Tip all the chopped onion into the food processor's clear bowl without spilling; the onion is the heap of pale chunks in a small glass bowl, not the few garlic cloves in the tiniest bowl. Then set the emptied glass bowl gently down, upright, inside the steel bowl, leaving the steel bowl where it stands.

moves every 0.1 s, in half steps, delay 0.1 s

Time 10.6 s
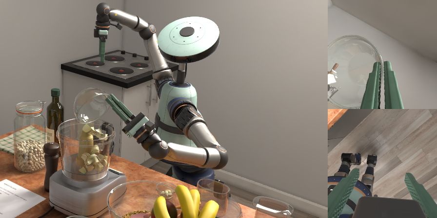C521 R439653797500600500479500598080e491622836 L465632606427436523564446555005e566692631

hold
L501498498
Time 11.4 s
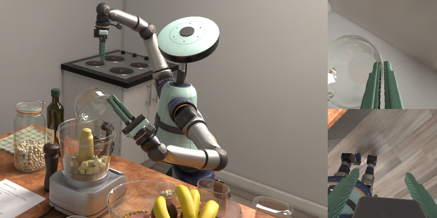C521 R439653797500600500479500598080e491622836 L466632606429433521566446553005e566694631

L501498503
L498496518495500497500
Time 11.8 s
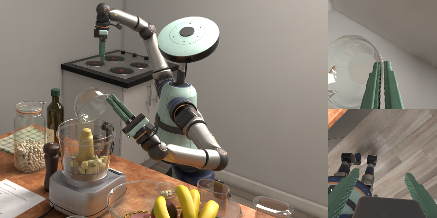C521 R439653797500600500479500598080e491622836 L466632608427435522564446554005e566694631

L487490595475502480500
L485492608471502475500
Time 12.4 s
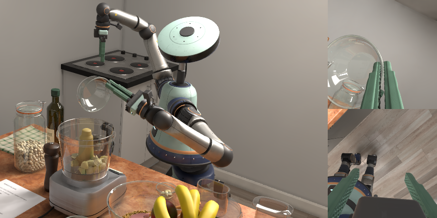C521 R439653797500600500479500598080e491622836 L461630638416463539554448567005e570690632

L488506615463510473500e452480485
L488508610460510473500
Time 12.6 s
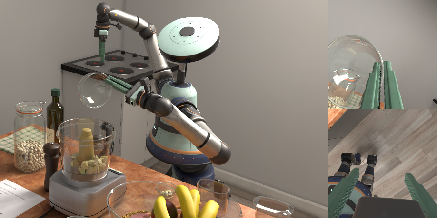C521 R439653797500600500479500598080e491622836 L459631655414482549551454573005e567688631

L488512608460512473500
L488520610459514472500
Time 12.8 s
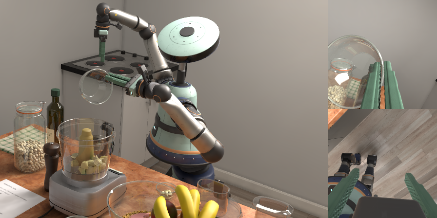C521 R439653797500600500479500598080e491622836 L458632664415495552549458576005e561685629

L491524607455512474500
L492532601452514475500
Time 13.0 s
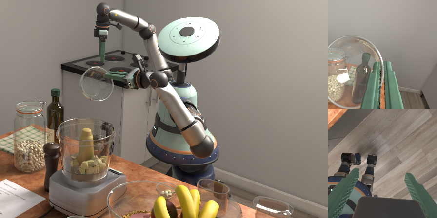C521 R439653797500600500479500598080e491622836 L457635679420518557549467581005e550680628

L493538596450516474500
L495548586451516477500
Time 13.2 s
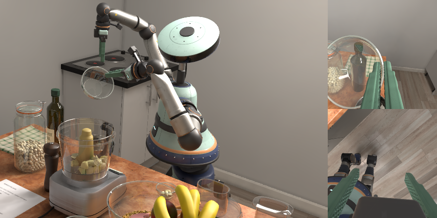C521 R439653797500600500479500598080e491622836 L456638688424532556551475583005e539674629

L499558577448516477500
L501570563448518477500
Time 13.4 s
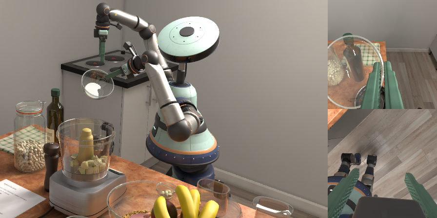C521 R439653797500600500479500598080e491622836 L456643697431550553554486583005e529667631

L503582550447518479500
L504596534451516484500e461476526
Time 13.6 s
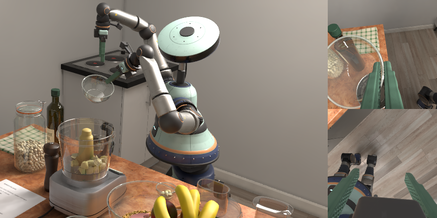C521 R439653797500600500479500598080e491622836 L456651705440566545558498581005e521662636

L505608518454516486500e471490519
L505612503462514489500e479510505
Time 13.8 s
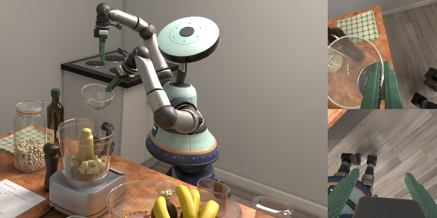C521 R439653797500600500479500598080e491622836 L456662709447578534563509577005e516659639

L504612493470510492500e488522497
L504608486479508495500e501532488
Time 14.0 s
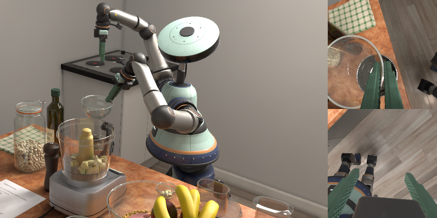C521 R439653797500600500479500598080e491622836 L457678709454586523569519570005e513660640

L506596484488506497500e509538482
L503570488496504499500e510534485
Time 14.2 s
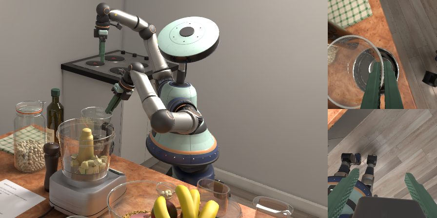C521 R439653797500600500479500598080e491622836 L457689708456588519571522567005e513663638

L501546491e509524489
L501520496499502502500e509508494
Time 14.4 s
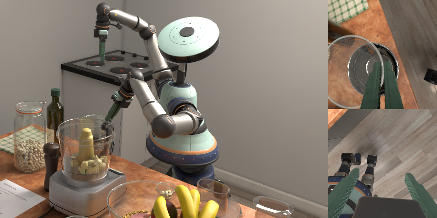C521 R439653797500600500479500598080e491622836 L458696707456588518572522565005e514667636

L501504498
hold
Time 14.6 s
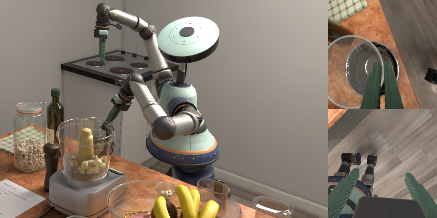C521 R439653797500600500479500598080e491622836 L458698706456588518573523565005e515669635

hold
L503514499503500495500
L506530502507500490500
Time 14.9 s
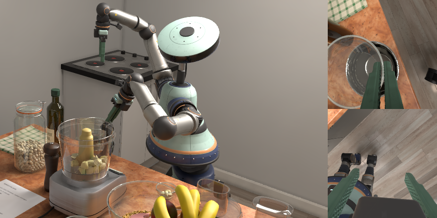C521 R439653797500600500479500598080e491622836 L458698706456588518573523565005e516669635

L506542502514498483500
L503550502520500477500
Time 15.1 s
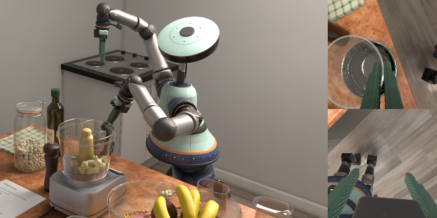C521 R439653797500600500479500598080e491622836 L458701706460589521574518565005e516670635

L502550501520500477500
L501546498518500481500
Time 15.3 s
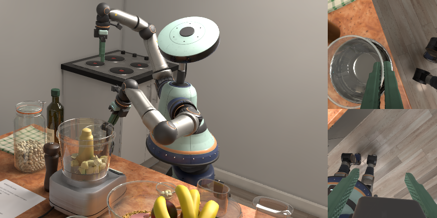C521 R439653797500600500479500598080e491622836 L459707707468590528574506566005e517674634

L500536500509500489500
L500526500
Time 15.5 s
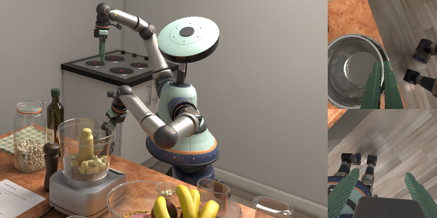C521 R439653797500600500479500598080e491622836 L459712707475590534574495567005e518677633

L500514500
L501508498
